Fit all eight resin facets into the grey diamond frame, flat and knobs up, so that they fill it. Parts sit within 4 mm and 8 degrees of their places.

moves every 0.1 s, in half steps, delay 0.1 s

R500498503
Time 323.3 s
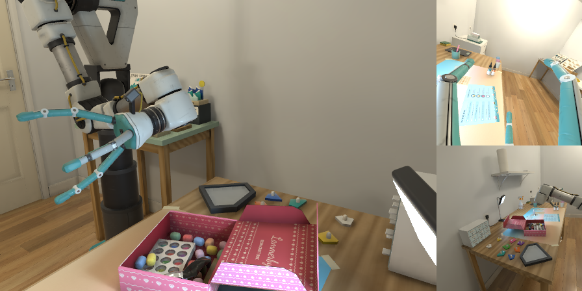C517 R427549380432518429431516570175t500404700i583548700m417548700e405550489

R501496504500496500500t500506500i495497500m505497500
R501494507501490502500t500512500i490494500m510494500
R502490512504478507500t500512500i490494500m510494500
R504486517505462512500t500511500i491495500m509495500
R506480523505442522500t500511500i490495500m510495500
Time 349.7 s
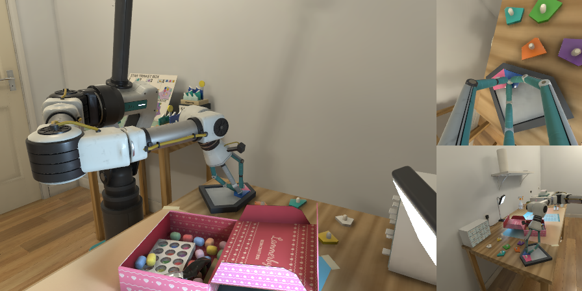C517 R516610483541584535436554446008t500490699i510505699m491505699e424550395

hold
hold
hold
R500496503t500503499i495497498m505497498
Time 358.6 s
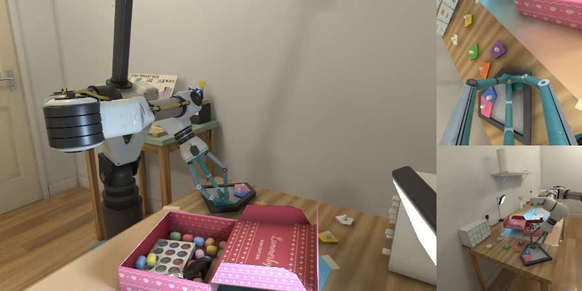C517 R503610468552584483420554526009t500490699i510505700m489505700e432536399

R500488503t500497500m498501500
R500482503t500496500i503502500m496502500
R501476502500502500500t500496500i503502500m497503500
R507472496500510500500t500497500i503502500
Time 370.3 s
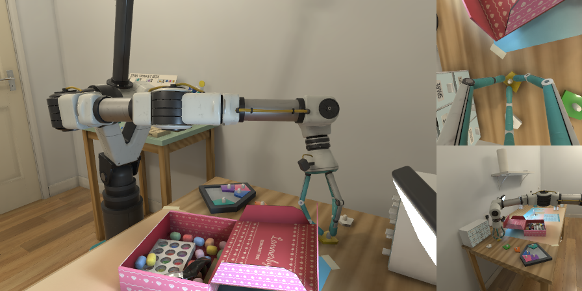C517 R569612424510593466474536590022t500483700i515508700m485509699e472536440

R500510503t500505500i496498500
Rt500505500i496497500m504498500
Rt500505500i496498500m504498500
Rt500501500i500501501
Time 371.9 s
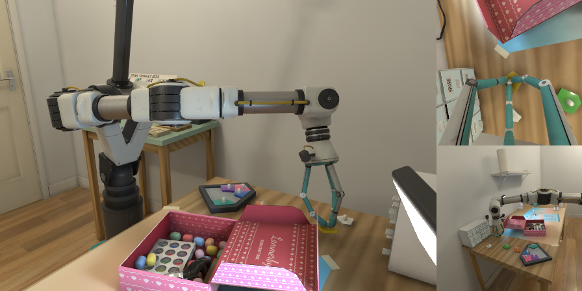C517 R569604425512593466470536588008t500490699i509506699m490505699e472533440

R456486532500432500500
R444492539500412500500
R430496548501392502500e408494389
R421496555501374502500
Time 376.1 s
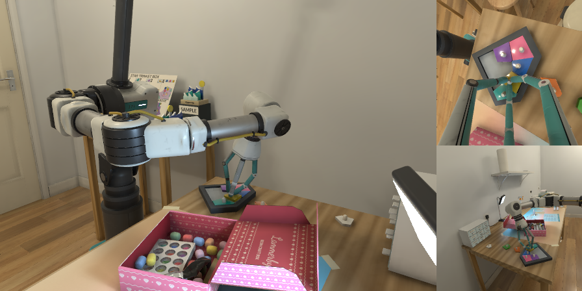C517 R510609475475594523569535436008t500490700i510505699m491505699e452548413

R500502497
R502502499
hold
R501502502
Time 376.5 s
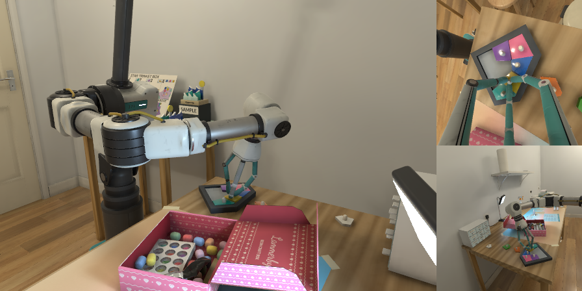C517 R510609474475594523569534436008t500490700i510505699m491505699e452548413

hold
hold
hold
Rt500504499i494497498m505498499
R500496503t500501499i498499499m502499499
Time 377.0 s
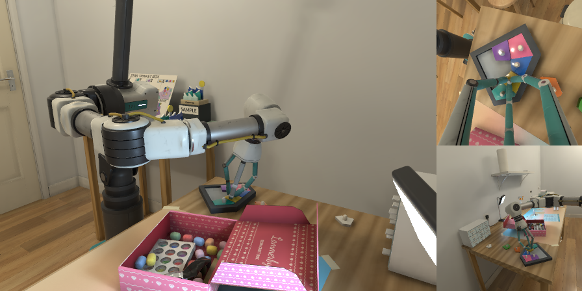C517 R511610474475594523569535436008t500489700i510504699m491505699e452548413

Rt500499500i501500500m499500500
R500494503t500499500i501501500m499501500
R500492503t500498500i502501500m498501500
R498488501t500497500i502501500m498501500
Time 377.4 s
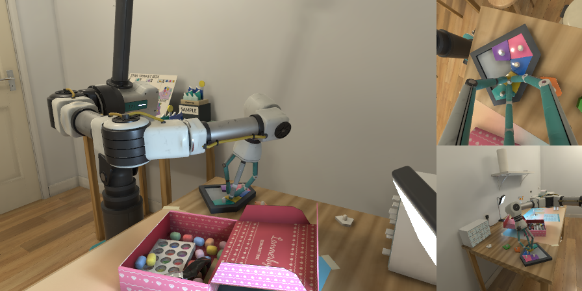C517 R511610474475594523569534436011t500488700i511505699m490506699e452548413

R498482501t500494500i504502500m496502500
R498476501i503503500m497502500
R501472502500506500500e499482498
R504472499501516502500m499501500
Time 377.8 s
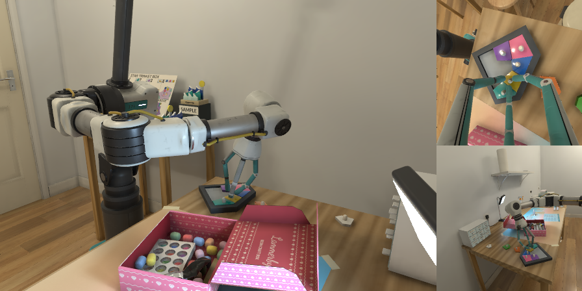C517 R511607474475594523569534436020t500483700i515507699m486508699e452547413

R509480495503536503500
R512488490504558505500t500501500
R518494485507584505500
R520498481509606505500
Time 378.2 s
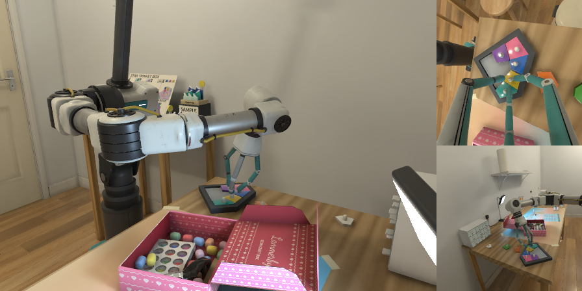C517 R512604474478593528558536427022t500482700i515508699m485508699e450545411

R522498479513622503500
R523500478514632501500
R525498479514636498500e399510441
R524498482515638496500e401498447
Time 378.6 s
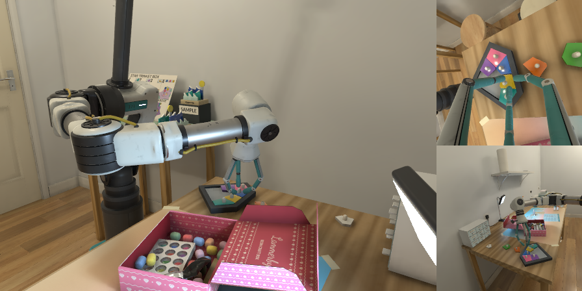C517 R517604471498591541505541409021t500483700i515508699m485508699e438549403

R523498486515636493500e412484457
R524498491514634491500
R523496494512628490500
R523496496511622488500
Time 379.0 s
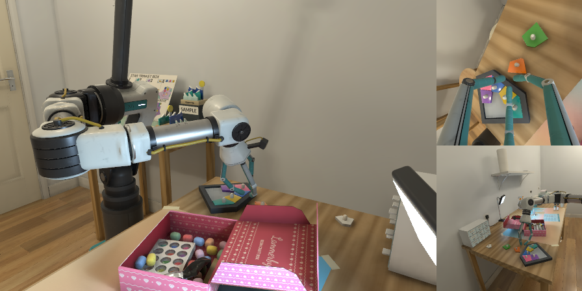C517 R523604468531588536444548432021t500483700i515508699m485508699e425547396

R523500499508612488500e512484505
R521506500505602488500e536496515
R520508499504584489500
R517510499501562492500
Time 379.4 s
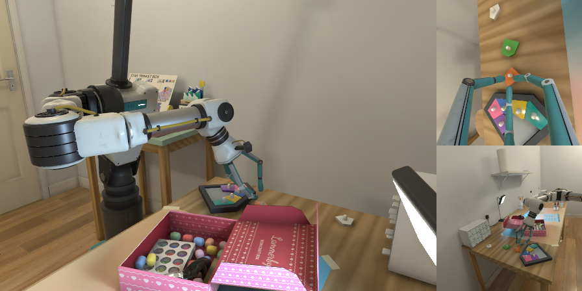C517 R528605465552584513418554479021t500483700i515508699m485508699e425542396

R510506499501540494500
hold
hold
hold
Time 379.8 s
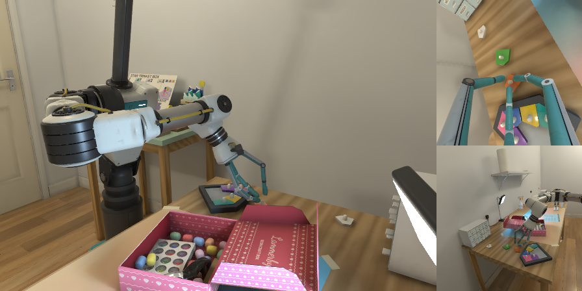C517 R530606464557582498418557502021t500483700i515508699m485508699e430542398

R500498503
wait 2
R505508509
R511518517
R514530520
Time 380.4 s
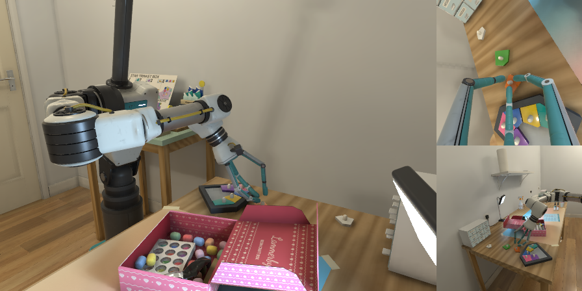C517 R530606464557582498418557503021t500483700i515508699m485508699e431542399

R515532518
R510528512
R506522510t500504500i498499500m502499500
R502514506t500506500i496498500m504498500
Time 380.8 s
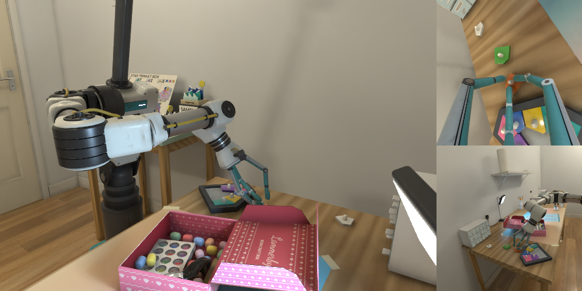C517 R533611466557582498418557503021t500483700i515508699m485508699e434545400

R501508504t500506500i496498500
R500506503t500506499i496498500m503498500
Rt500506500i496499501m503499501
Rt500501500i500501501m499501501
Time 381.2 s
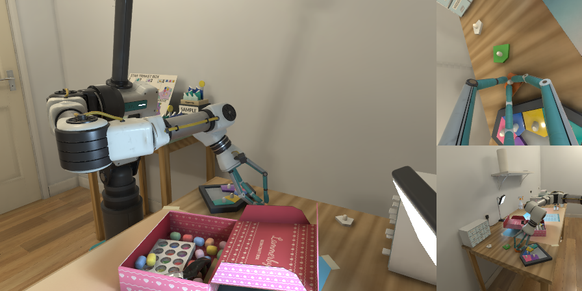C517 R533613467557582498418557503010t500490700i511505699m489505699e435546401

Rt500504498i495499498m504499498
Rt500506497i493498497m506498497
hold
Ri494499498
Rt500505498
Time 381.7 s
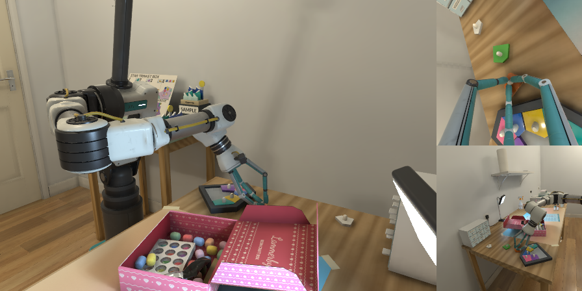C517 R533613467557582498418557503008t500491699i510504699m490505698e435546401

R500498503
R500478503
R495456504
R478434511500494500500e481464490
R449430519500486503500e465460483
R405446533500472503500t500504499i494496498m506497498e439470470
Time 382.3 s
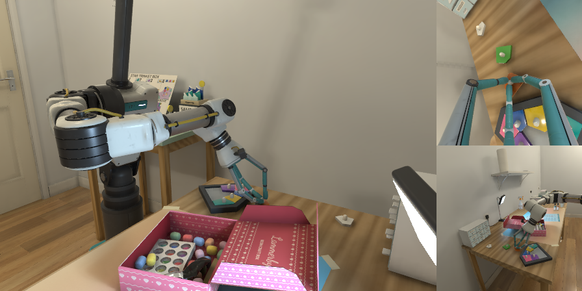C517 R532608467557582498418557503008t500492699i510505699m490506698e434544400

R367468546499460506500e420486463
R346488553499454506500e408498462
R349496553499456506500e412502467
R382506543499466506500
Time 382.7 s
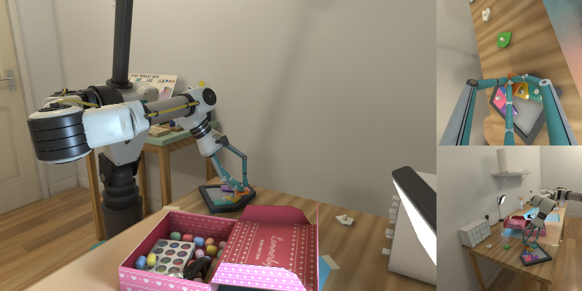C517 R515602473555583508418555488008t500491699i510505699m490506698e424540396

R422518528498478504500
R460526515500488503500
R484528508
R492520506
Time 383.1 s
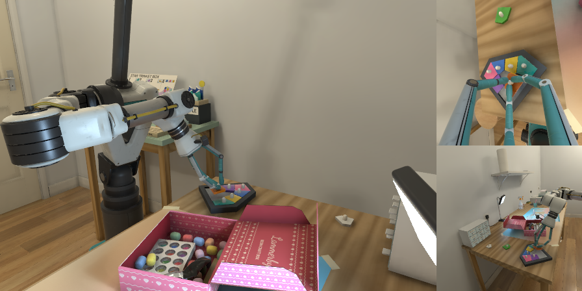C517 R499604479552584515420554475008t500492699i510505699m490506698e416541393

hold
hold
hold
hold
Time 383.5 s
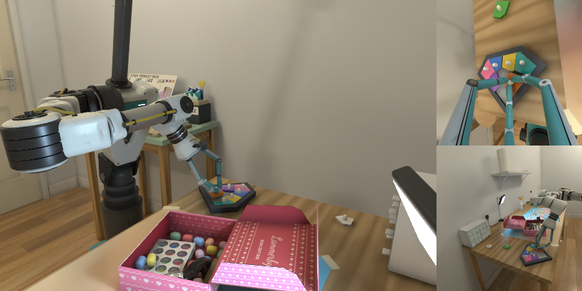C517 R498607480551584516420554474008t500492699i510505699m490506698e416543393

hold
Ri493498498m505496498
hold
hold
R501500502500504500500
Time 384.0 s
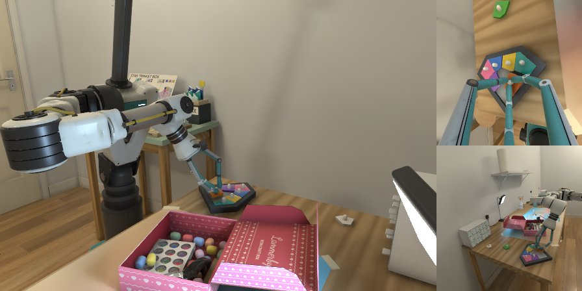C517 R498607480551584516420554474008t500492699i510506699m490505698e416543393

R504500502500508500500
R504506502500508500500
R503510503
R500512500
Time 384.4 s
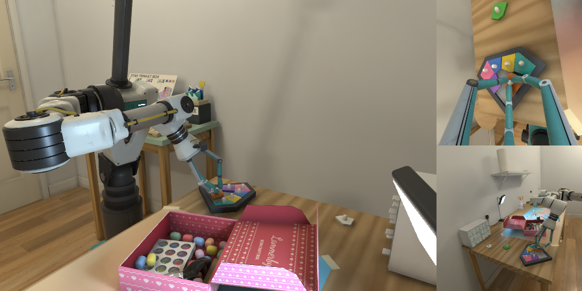C517 R499608479552584515419554477008t500492699i510506699m490505698e416543393

R499508498t500503499i494496498m507497498
R499504496
R498502494
R497502497
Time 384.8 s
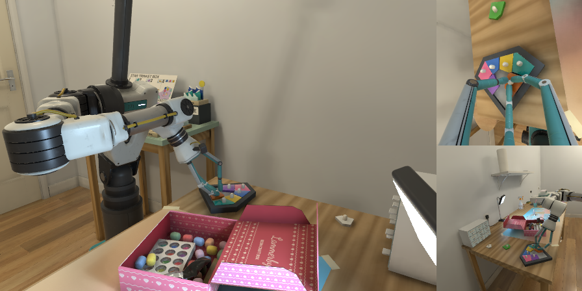C517 R499609479552584514419554478008t500491699i510505699m490505699e416544393

R499502498
R498502501
hold
R500500503
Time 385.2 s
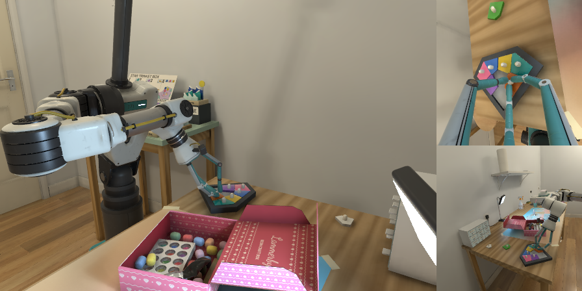C517 R499610478552584514419554478008t500491699i510505699m490505699e415544392

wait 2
Rt500502500i496499499m503498499
R500496503t500501500i500500501m500500501
Rt500499500i501500500m499501500
R500494503t500498500i502501500m499501500
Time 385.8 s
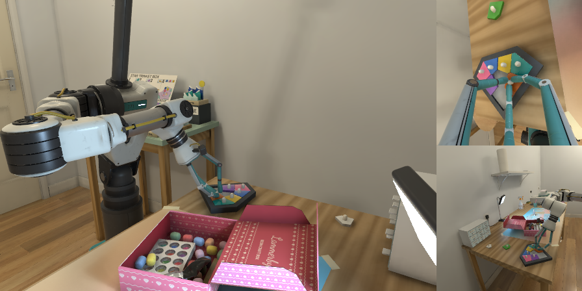C517 R499610478552584514419554478009t500491699i511505699m490506699e415545392

R500492503t500497499i502501499m498501499
R500488503t500497500i502502500m498501500
R500482503t500495500i502502500m497502500
R501476502498502501500t500495500i502502500
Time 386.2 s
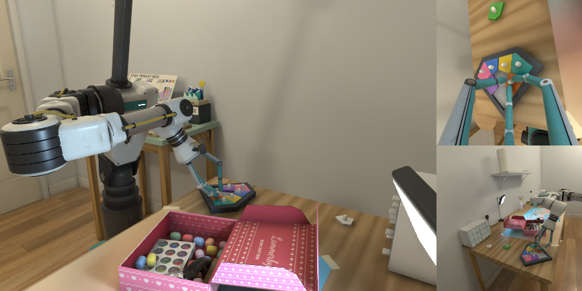C517 R499609478552584514419554478014t500488699i513506699m488507699e415544392

R510472499498510501500t500496500
R525472495500522500500i501501500e525476511
R554480486500548500500m499500501
R586488478500574500500
